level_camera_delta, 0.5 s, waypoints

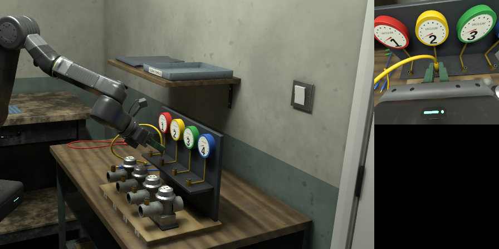R -69 455 1347, 70 59 40, 49 0 -87, 12. Base. Camera 648, 1 27 96, 100 -5 0

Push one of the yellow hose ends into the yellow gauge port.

R500500502500500500489 B500500500
